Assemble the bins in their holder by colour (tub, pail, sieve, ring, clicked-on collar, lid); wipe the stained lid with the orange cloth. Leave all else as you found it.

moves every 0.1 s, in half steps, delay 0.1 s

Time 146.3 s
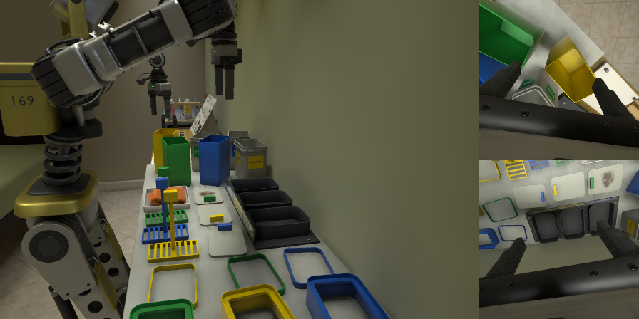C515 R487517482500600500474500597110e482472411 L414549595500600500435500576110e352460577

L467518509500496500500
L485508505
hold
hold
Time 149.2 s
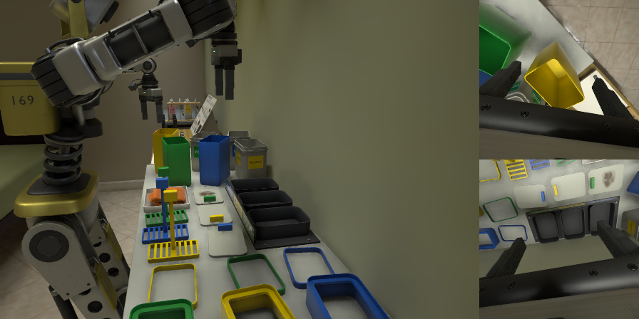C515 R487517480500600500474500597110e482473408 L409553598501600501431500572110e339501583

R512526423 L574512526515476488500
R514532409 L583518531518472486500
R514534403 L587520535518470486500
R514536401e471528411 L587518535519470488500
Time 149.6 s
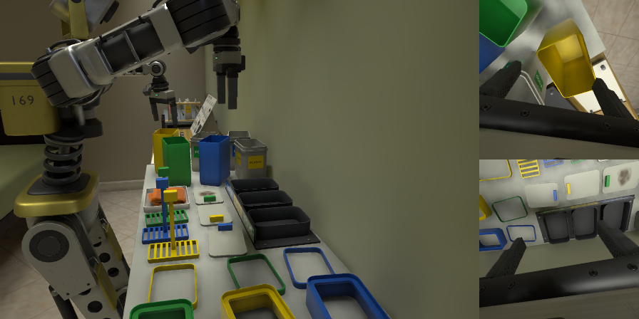C515 R490522465500600500474500596110e480477394 L423555603508599511421499561110e347501589

R514536403e463528412 L587518535521470488500
R514534403e458532417 L587516535521470488500
R514534401 L587516535521470490500
R514534401 L583514535523472492500
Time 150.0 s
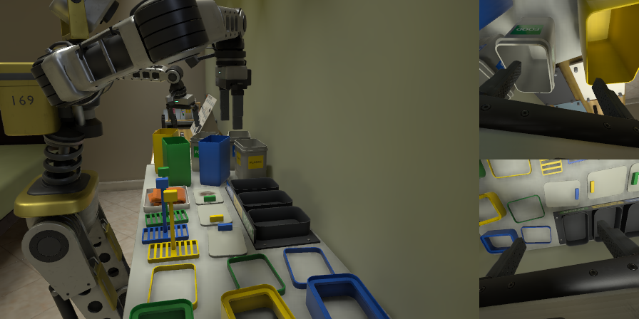C515 R493531441500600501474499596110e470486370 L445560612512595530407500538110e369502597

R514534401 L575514532521474492500
R514534401 L554512524517480494500
R514532401 L533508515510488497500
R512532401 L513504507
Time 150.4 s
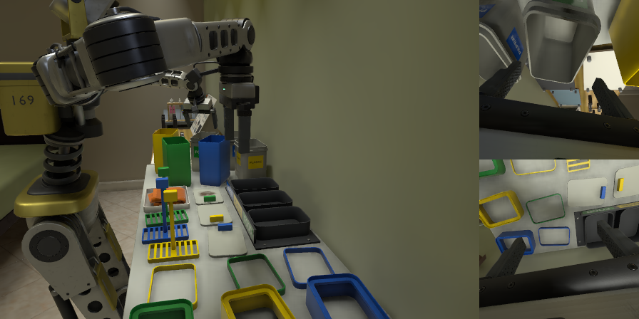C515 R496539419500600501474499596110e457494357 L459563617510589545402500521110e383505599

R512532403 L504502502502498500500
R514532407 L500500500
R513530415
R508522439
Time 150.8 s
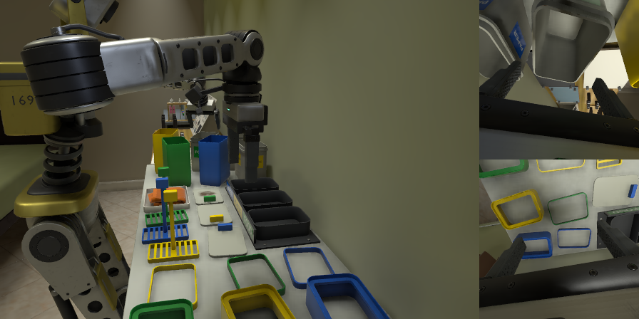C515 R499546398500600500474499596110e444500349 L460563618509588546402500520110e384505599

R506514464
R504508484
hold
hold
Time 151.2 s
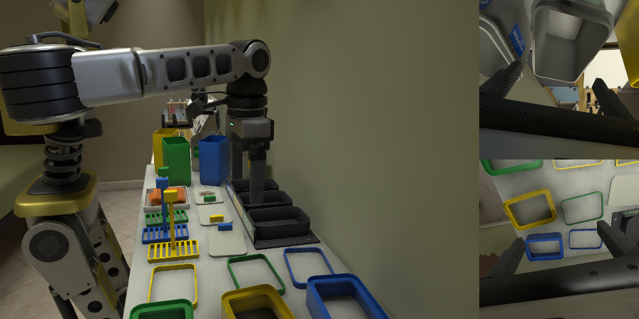C515 R500549390500600500474500596110e442500348 L460563618509588546402500520110e384505599

hold
hold
L498516500
L496532500
L498550500
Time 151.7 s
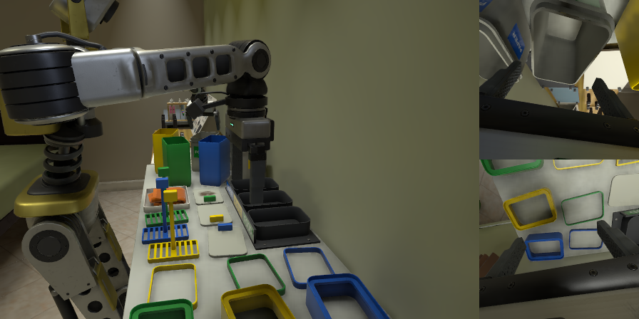C515 R500549390500600500474500597110e442500348 L460565618509588546402500520110e384505599

L500560500e510504501
L500552500
L500534500
L498518500
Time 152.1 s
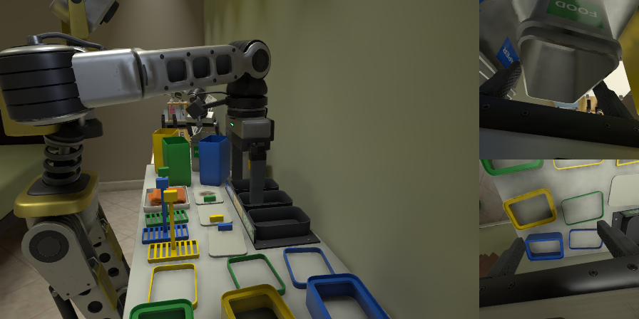C515 R500549391500600500474500597110e442501348 L460577618509588546402500520110e386507599

hold
hold
L500500500500500500485
hold
hold
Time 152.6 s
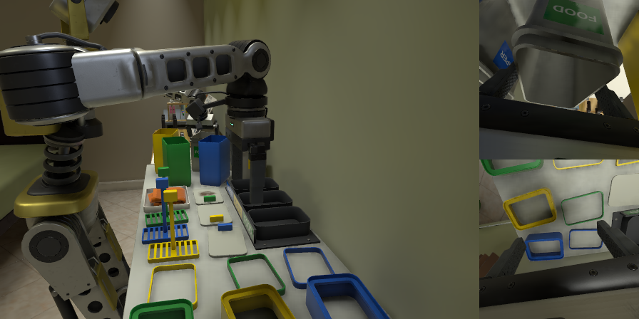C515 R500549391500600500474500597110e442501348 L460578618509588546402500520104e386507599

hold
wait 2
L500484500500502500500
L502466498500504500500
L504432496500510498500
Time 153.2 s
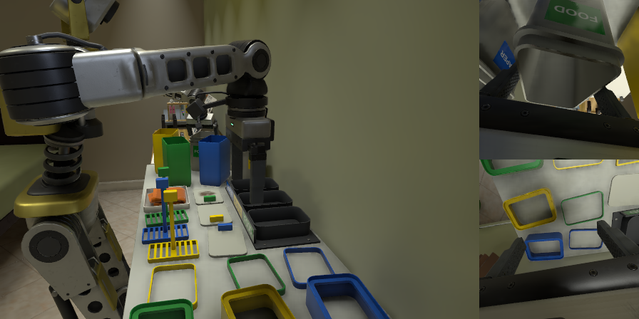C515 R500549391500600500474500597110e442501348 L459576618509588546402499521105e386507599

L501406492500514498500
L499392486502518498500
L498392478502518500500
L495394467500518500500
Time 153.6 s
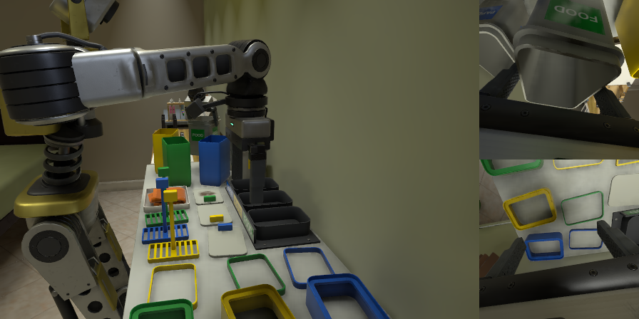C515 R500549391500600500474500597110e442501348 L459553615515589544406499533105e379503599

L492398457500520498500
L490408441502520498500
L487418428502518498500
R500500498 L489432414500518500500
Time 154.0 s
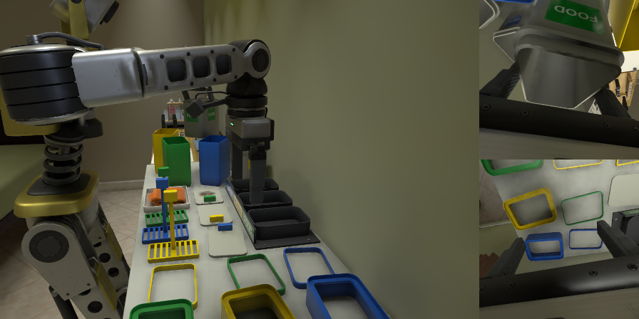C515 R500549391500600500474500597110e442501348 L457533603522588542412500547105e377500599

L492448405500520500500
L505466398500520498500e536484500
L519482393500518498500e558480500
L531494393500518500500e577480498
